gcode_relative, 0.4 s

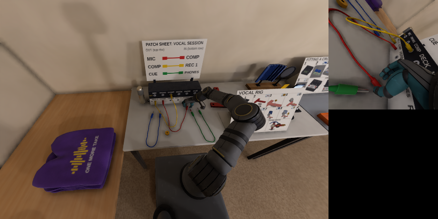R 551 -78 28, 13 -5 -99, 37 93 0, 28, tips 12 19 104, 17 59 105, 3 60 105. Base. Head -5 52. Camera 15 152 700, 61 -5 -79, -9 -100 0

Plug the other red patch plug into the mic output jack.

G91 G1 X0.1 Y-0.1 Z-12.0 A0.0 B0.0 C0.0 S28.5
